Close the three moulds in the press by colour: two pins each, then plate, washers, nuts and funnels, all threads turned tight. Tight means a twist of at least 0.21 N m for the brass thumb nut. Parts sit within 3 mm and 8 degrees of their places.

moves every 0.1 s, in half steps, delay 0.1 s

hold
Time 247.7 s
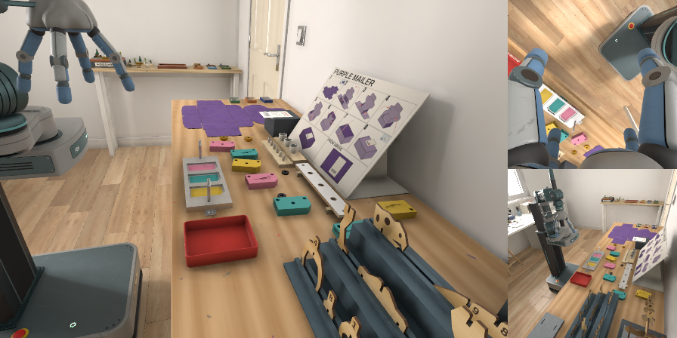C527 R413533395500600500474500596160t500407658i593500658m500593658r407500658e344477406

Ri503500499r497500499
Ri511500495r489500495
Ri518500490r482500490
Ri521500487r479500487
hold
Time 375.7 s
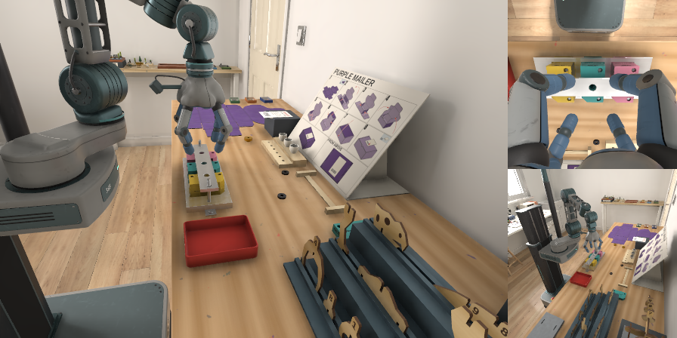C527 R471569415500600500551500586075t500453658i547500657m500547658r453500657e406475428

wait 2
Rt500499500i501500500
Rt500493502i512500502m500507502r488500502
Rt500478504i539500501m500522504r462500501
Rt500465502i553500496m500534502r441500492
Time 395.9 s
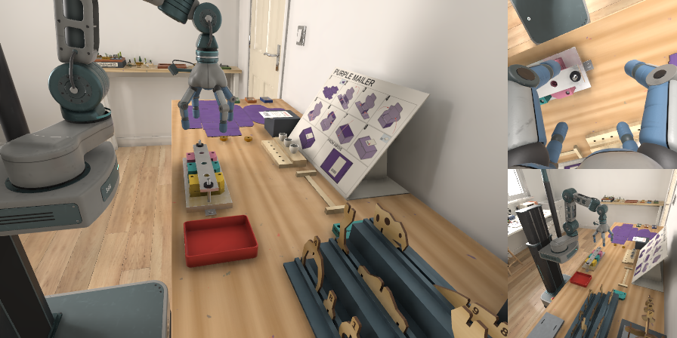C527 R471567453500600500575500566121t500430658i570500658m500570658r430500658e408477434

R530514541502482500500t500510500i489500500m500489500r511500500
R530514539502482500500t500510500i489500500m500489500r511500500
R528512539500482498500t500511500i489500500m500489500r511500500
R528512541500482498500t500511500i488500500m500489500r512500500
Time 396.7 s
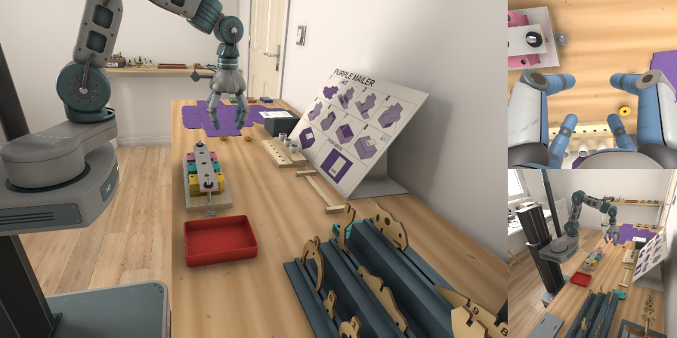C527 R482573469500600500557500582072t500455658i546500658m500546658r454500658e422481441

R528514541500482500500t500511500i488500500m500488500r512500500
R530514539502482498500t500505500i494500500m500494500r510500500
R528514539502482498500t500504500i495500500m500495500r505500500
R528514539502482500500t500503499i497500499m500497499r503500499
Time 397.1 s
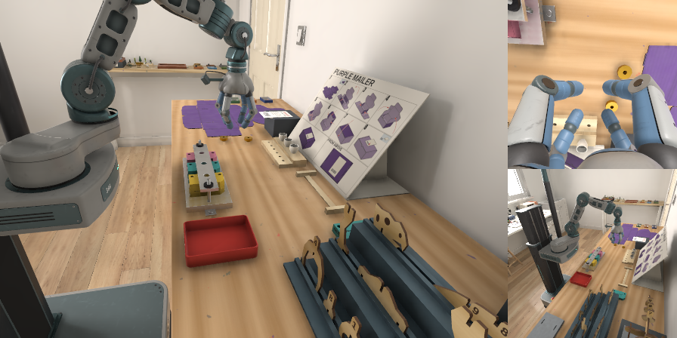C527 R488576478500600500545500589045t500469658i533500657m500533658r468500657e429485446

R528516539500484500500t500506498i492500497m500492497r506500497
R528518537500486500500t500502499i498500499m500498499r503500499
R528522537502486500500t500499501i499500501m500499501r500500501
R525524536502486500500t500497501
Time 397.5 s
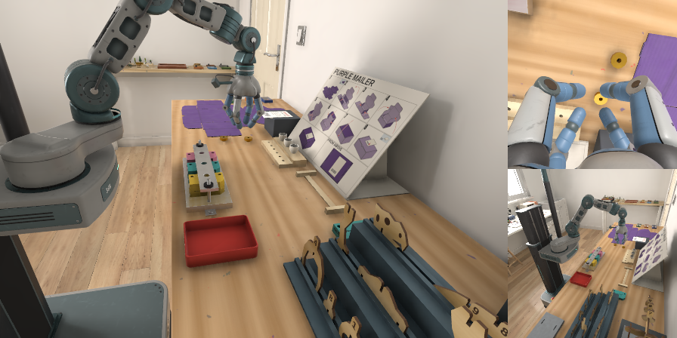C527 R494579486499600499534501594035t500474656i528500656m500528656r473500656e437490451

R519528527502488498500
R512530520500490498500
R508526509
R502518502
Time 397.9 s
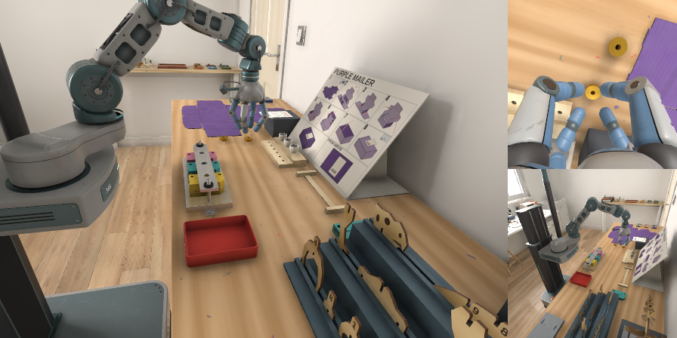C527 R498585492500600500526500597039t500471657i529500658m500529658r471500658e442495455

R500510498
R500504500502500500500
R500500500
hold
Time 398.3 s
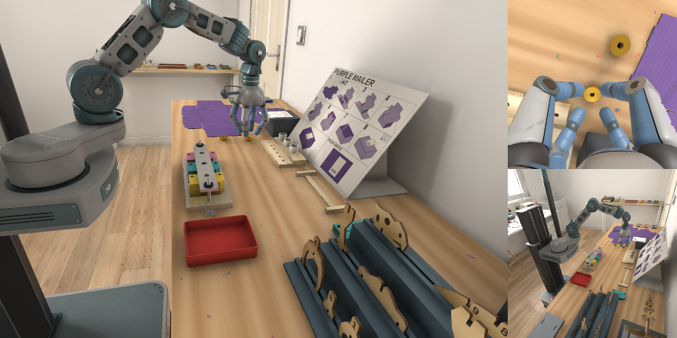C527 R499588493500600500525500597039t500471657i529500658m500529658r471500658e443496455

R500500500
R500508500
R500516500e499512506
R500522500
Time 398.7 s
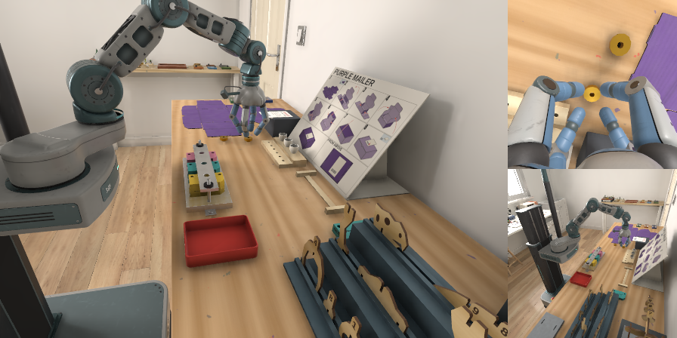C527 R499588493500600500525500597039t500471657i529500658m500529658r471500658e443496455

R500524500
R500522498
R500516498
hold
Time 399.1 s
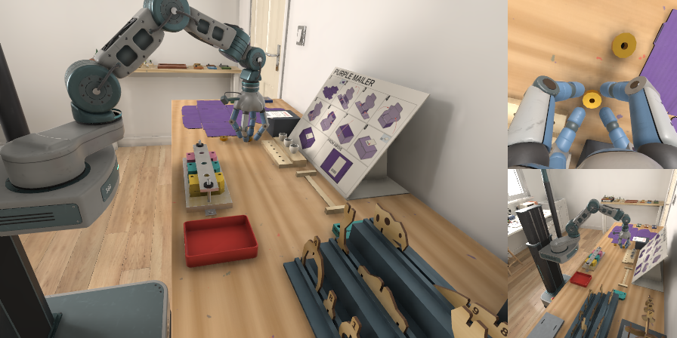C527 R499593493500600500525500597039t500471657i529500658m500529658r471500658e444498456

hold
hold
R502500500t500504500i495500500m500494500r505500500
hold
Rt500504500i495500500r505500500
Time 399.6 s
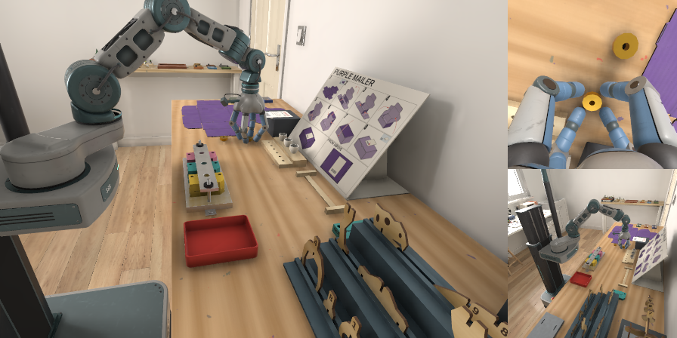C527 R499594493500600500525500597038t500471657i528500658m500528658r471500658e444499456

Rt500505500i494500500m500494500r505500500
Ri495500500m500494500r505500500
Rt500505500i494500500m500494500r505500500
Rt500501500i498500499m500498499r501500499
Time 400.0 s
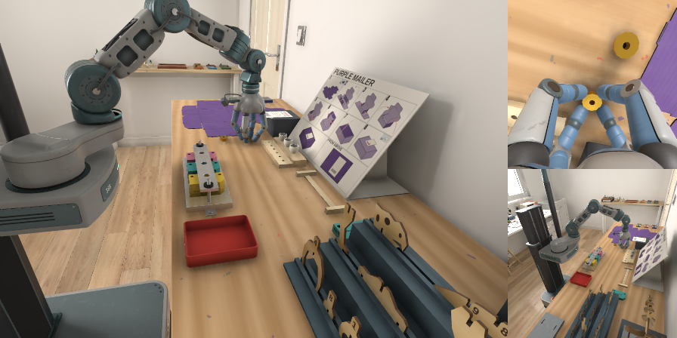C527 R499594493500600500525500597025t500477658i522500658m500521659r478500658e444499456

R500500500t500504498i493500496m500493496r507500497
Rt500507496i487500493m500487493r512500494
Rt500510495i483500492m500483491r516500492
Rm500484492
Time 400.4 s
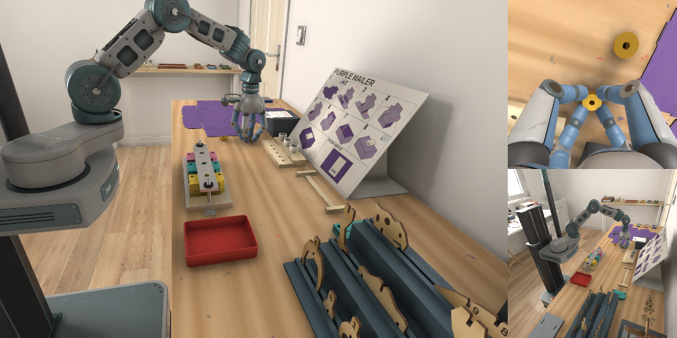C527 R499594493500600500525500597023t500478657i521500657m500520658r479500657e444499456

Ri485500493
R500488498500496500500
R497468494500490500500t500507497i487500494m500487494r512500494
R486448478500476500500t500506498i489500495m500489495r510500496
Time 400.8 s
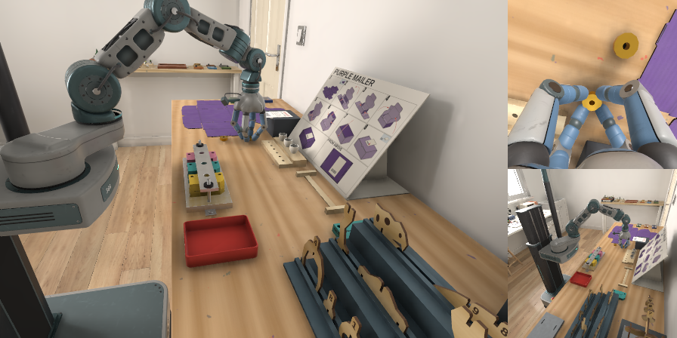C527 R499592492500600500523500597022t500479657i521500657m500520657r479500657e444498456

R467438455500456500500
R453440436500442500500t500506497m500488495r511500495
R445452425498432500500t500508496i487500494m500487494r513500494
R444462421498428500500t500509496i485500493m500485493r514500493
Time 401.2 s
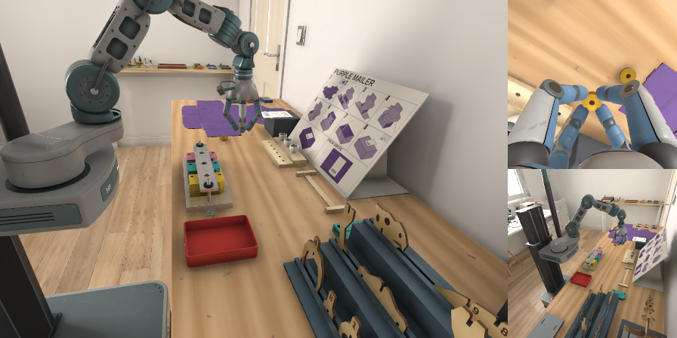C527 R490579480501600501484500599023t500478657i521500657m500520658r479500657e433486447

R444468421498428500500m500484492r515500493
R446470423498428500500
R446472423498426502500e435472460
R444472421498426502500
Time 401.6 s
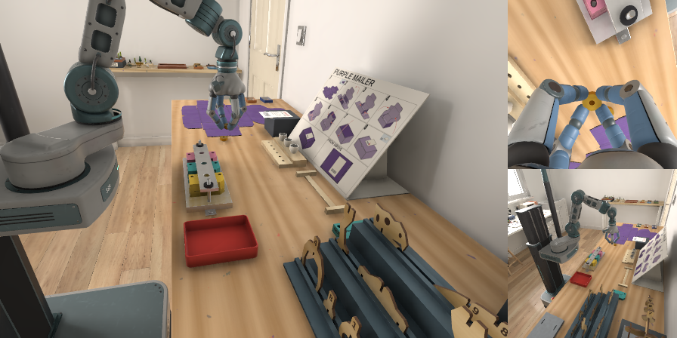C527 R480574466501600501441500581022t500479657i521500657m500520657r479500657e422479439

R439472418498428500500
R441478418498432500500
R446488421498442500500
R458506439498458502500
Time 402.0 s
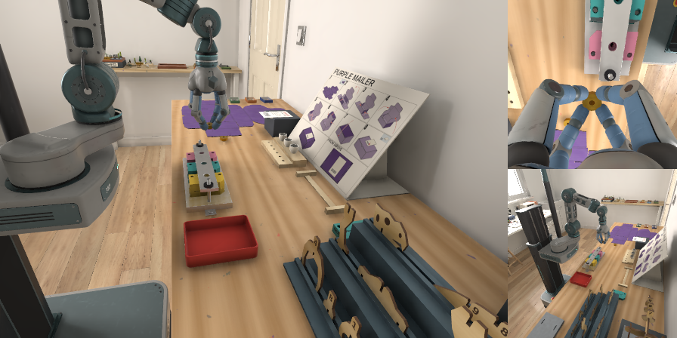C527 R468569449501600501409500542022t500479657i521500657m500520657r479500657e406475430

R475524466498476502500
R491526487498488502500
R500514498498496500500t500507497i487500494m500487494r512500494
Rt500506498i489500495m500488495r511500495
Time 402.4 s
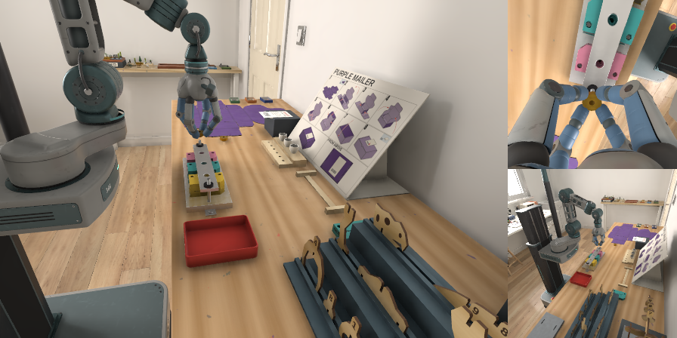C527 R464573443500600500404500527022t500479657i521500657m500520657r479500657e401475427

R500500500m500489495r510500496
hold
R500502500
R500506500
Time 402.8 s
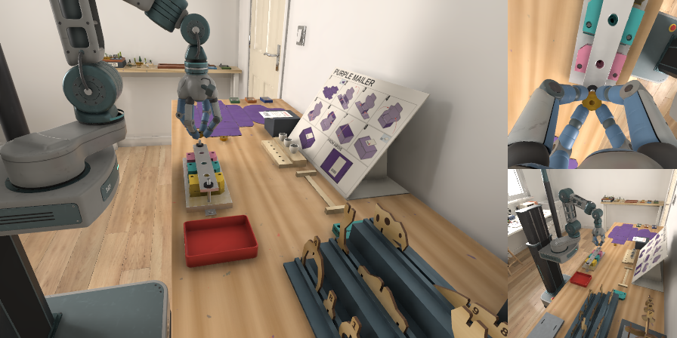C527 R464573443500600500404500527023t500478657i521500657m500520658r479500657e401475427

R498508500
R498508500
R498508500
R500508500
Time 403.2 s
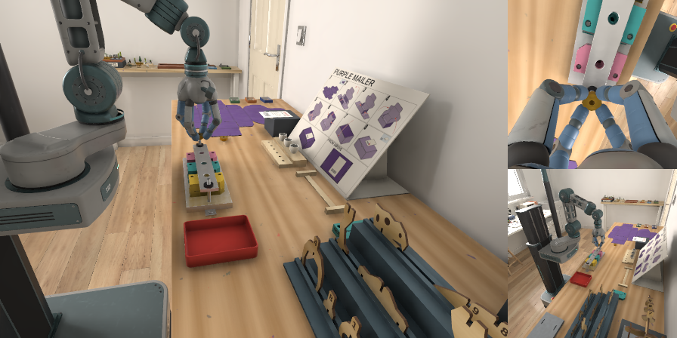C527 R463575443500600500404500527023t500478657i521500657m500520658r479500657e402475428

R500508498
R500508498
R500510500
R500510500
